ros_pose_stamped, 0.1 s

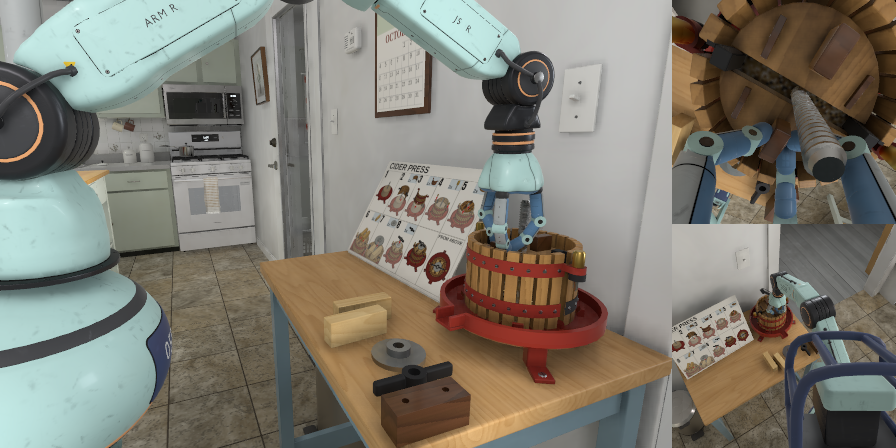R 632 -81 168, 5 3 -100, 0 -100 -3, 10, tips 0 -20 146, 8 6 143, -7 6 143. Base. Camera 149 -559 351, 35 91 -22, 93 -37 -2
pose: {position: {x: 0.6316, y: -0.0811, z: 0.1684}, orientation: {x: -1.000, y: 0.002, z: -0.024, w: 0.013}}
gripper: {position: 0.0102}
thumb: {thumb_x: 0.0000, thumb_y: -0.0199, thumb_z: 0.1458}
index: {index_x: 0.0076, index_y: 0.0063, index_z: 0.1426}
middle: {middle_x: -0.0072, middle_y: 0.0062, middle_z: 0.1427}
base: {forward: 0.0000, left: 0.0000, turn_left: 0.000}

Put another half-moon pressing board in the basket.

pose: {position: {x: 0.6314, y: -0.0811, z: 0.1685}, orientation: {x: -1.000, y: 0.002, z: -0.024, w: 0.013}}
gripper: {position: 0.0122}
thumb: {thumb_x: 0.0000, thumb_y: -0.0221, thumb_z: 0.1459}
index: {index_x: 0.0096, index_y: 0.0074, index_z: 0.1427}
middle: {middle_x: -0.0092, middle_y: 0.0074, middle_z: 0.1427}
base: {forward: -0.0001, left: 0.0000, turn_left: 0.000}
